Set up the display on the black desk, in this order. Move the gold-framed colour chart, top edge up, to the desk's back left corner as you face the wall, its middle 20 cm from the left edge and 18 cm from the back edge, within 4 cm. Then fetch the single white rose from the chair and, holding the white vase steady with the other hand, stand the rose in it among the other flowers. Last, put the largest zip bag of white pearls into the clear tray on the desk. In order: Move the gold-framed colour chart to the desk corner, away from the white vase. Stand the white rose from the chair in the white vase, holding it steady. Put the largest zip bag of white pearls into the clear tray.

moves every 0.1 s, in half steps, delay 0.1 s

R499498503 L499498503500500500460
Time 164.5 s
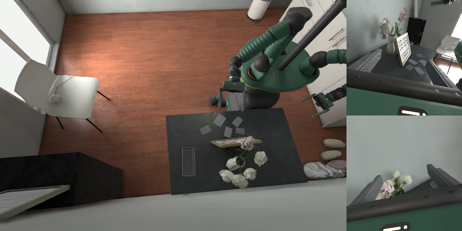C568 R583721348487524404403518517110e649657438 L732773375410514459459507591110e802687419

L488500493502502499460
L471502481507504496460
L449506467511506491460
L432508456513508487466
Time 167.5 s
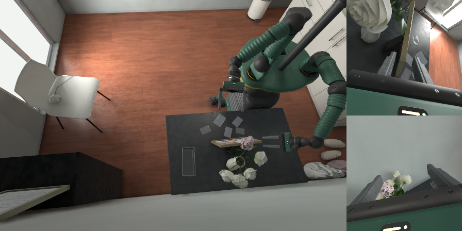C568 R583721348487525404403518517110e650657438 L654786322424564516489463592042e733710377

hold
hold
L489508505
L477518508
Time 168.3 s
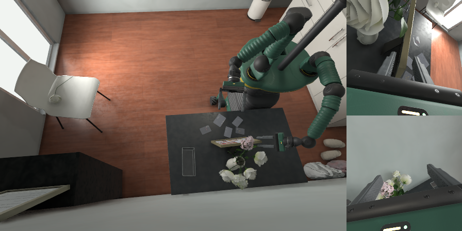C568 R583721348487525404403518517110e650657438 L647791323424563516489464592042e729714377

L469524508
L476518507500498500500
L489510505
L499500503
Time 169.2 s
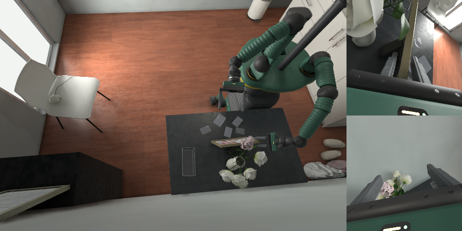C568 R583721348487525404403518517110e650657438 L640798324424563515488463592027e725720377

hold
hold
L502494503
L504480507
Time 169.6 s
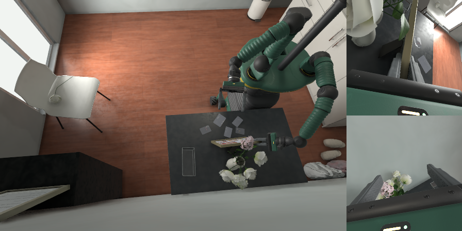C568 R583721348487525404403518517110e650657438 L640798324424563515488463592016e725720377

L508464512499498503500
L507454514499498506500
L509454513499500510500
L507470510
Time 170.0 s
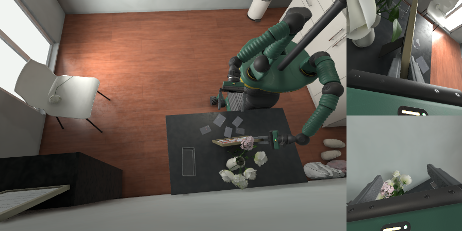C568 R583721348487525404403518517110e650657438 L641792326423563513487464592016e727713378

hold
L501494502
hold
hold
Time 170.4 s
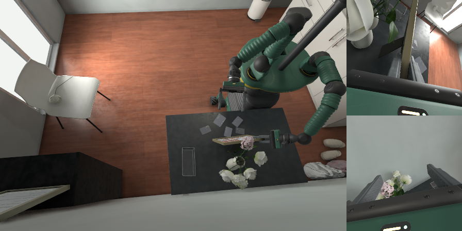C568 R583721348487525404403518517110e650657438 L641790327423562514488464592016e728711378

hold
R495514518504496502460 L525492505
R488538532509492503460 L549492506501500504500
R479560548517490503460 L572492507
R476572559521488506460 L588492509
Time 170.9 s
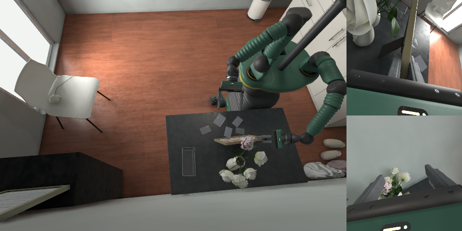C568 R581726351490528404403517515093e646657437 L646789327422561513488464592016e732709378

R481582565522486507460 L598492507
R488586568522486507460 L601492508
R495586568523486506472 L602494509
R502588568523486506500 L602494509
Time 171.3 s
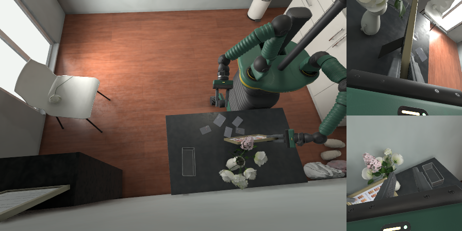C568 R577741362497540408401511508043e633659436 L663789328422561514488464592016e744702379

R504588567523486506500 L604494508
R502588568523486506500 L604494508
R500588569522486507500 L601494508
R499588568522486507500 L600492503499498503500
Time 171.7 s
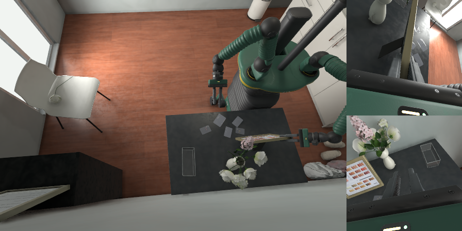C568 R577764378505556418400505498022e621663435 L688789329422561514488464592016e755699381

R498586569523486506500e447528506 L599494490499494503500
R493586569523486506500 L594498471499492503500
R491586570523486506500 L583500448502490503500
R490586569523486506500 L569502430502486503500
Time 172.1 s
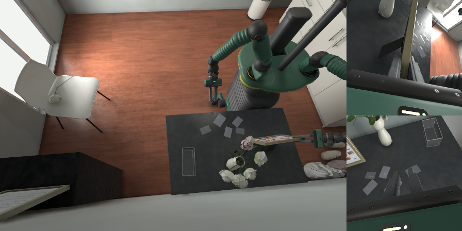C568 R576783393510569428401502487022e609669437 L709788326422561511485464592016e764700382

R489586567524486508500 L554504419499482503500
R490586569524486508500 L545506415498480504500
R490584569523486506500 L534512432498486501500
R489578567522488507500 L522520454500490500500
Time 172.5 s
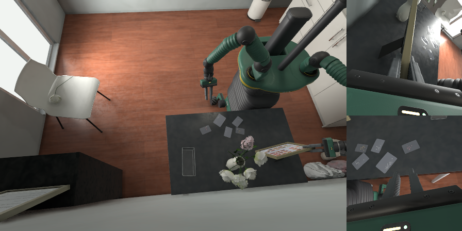C568 R574803408514581442403500477022e597678437 L722790309420561503475463589016e768713377

R492560553518490505500 L509524477500496500500
R495540537512494504500 L501524494499500498526
R497520521507496503500 L499514503499500498500
hold
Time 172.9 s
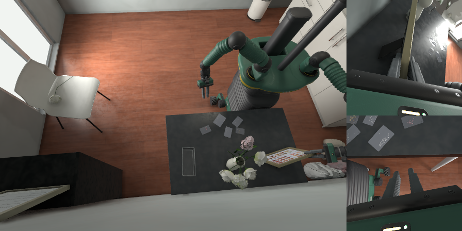C568 R572817419515587454405500469022e590686437 L725796303422563501471463588024e767724375

hold
L506496501
L520484501
L535470503
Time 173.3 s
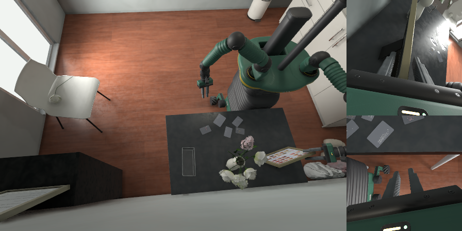C568 R571818420515588455405500468022e590687437 L725797303422563500471464588042e767724375

L551454505
L560448508500498500500
L544450523496494501500
L522458541491488501500
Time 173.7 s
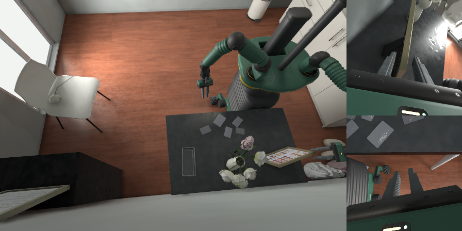C568 R571818419515588455405500468022e590686437 L733790303422563500470464588042e772721376

L511458550488486501540
L522456562487482502540e513390563
L536454572484478501540e517392577
L550456575484478501540e522408584
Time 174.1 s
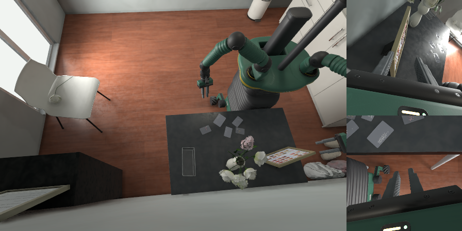C568 R571818419515588455405500468022e590687437 L740780313423561485460471587060e776696388

L559458571482478502535e521426582
L564460568483478504500
L564460568483478504500
L564460568482476502500
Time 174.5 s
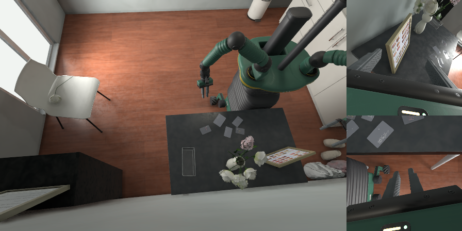C568 R571818420515588455405500468022e590686437 L750772326426558465447481583109e780678406

L565458570482476502500
L565458570483478504500
L564458568483478504500
L563460566483478504500
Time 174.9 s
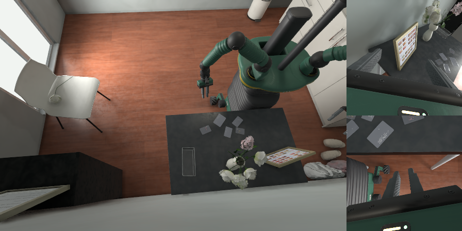C568 R571818419515588455405500468022e589687436 L764763341434551445432491573110e780669423

L560462561485480503500
L549468549487484502500
L536476536489488502500
L520488520
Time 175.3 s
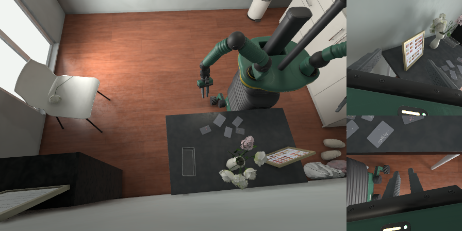C568 R571818420515588455405500468022e590687436 L777755354444543429421499561110e777664433

hold
hold
hold
hold
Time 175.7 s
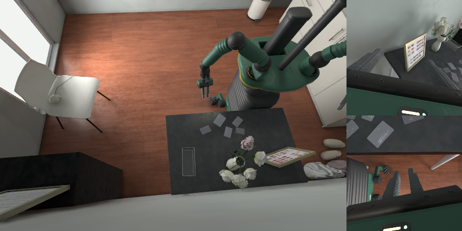C568 R571818420515588455405500468022e590687436 L780753358447540425419500558110e777664435

hold
R501496502
hold
R501496502
hold
R501496502
hold
B497499499
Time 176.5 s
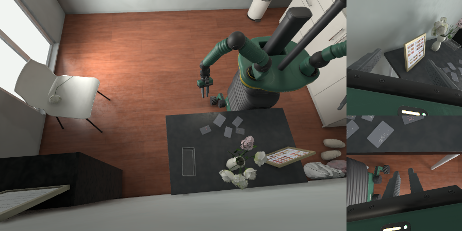C568 R571818420515588455405500468022e590686437 L780753358446540426419500558110e777664435

B488496497
B476491494
R498498508 B463487491
B453484489
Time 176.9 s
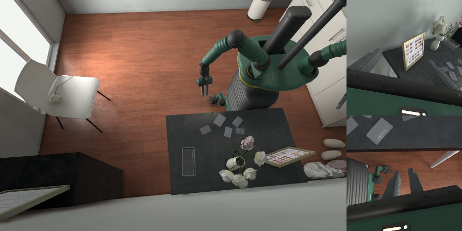C568 R570818423514588455405500469022e587686443 L779754359446540426419499559110e775664439

L492492510 B447482487
B446481487
B448482487
B453485488
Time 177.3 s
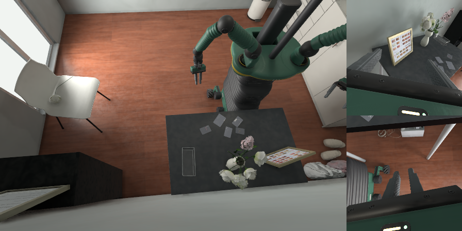C568 R558818453513588454404500473022e576686469 L763753382443540428422500562110e764664458

B462488491
B474491494
B488496497
B498498499
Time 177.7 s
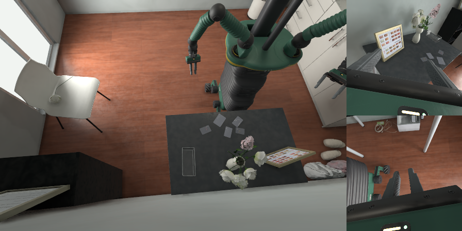C568 R549818475512588453403500476022e569686489 L753753397441540430423500564110e756664472

B502496499
B503492499
B503488498
B504483497
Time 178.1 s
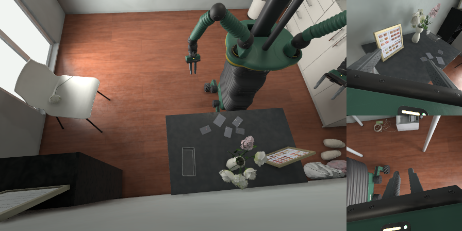C568 R549817474511588454403500476022e567686489 L752754395440540430424499565110e754664472

R494502502 B505479497
B505476497
B506473496
B507469495
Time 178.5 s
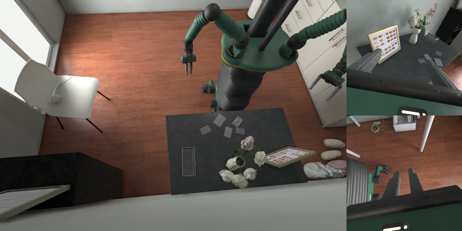C568 R541818473511588454403500477022e558686488 L743753393440540431424500565110e745664469

B508466494
B508463494
B509459494
B510455493
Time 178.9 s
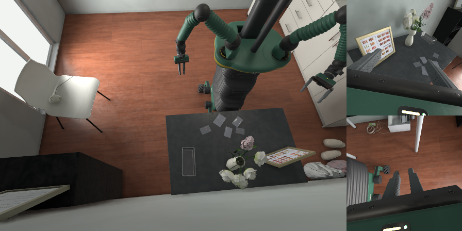C568 R524818472510588454402500479022e543686486 L725754388439540432426500567110e729664464

B510453492
B511450492
B512447492
B512445491
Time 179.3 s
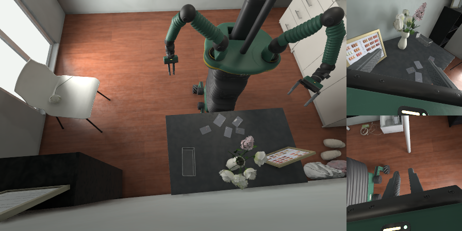C568 R505818470509588454402500481022e521686484 L704754382437540433427500568110e707664458

B512443490
B513440490
B514438490
B514436490
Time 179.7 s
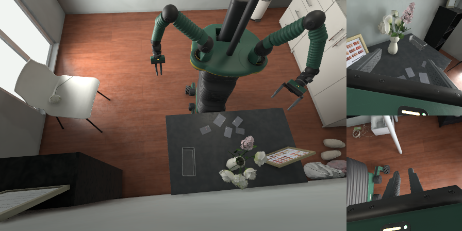C568 R475818469507588453401500484022e495686483 L671754375435540435429500571110e680664451

B515434490
B515433489
B515432489
B515430489
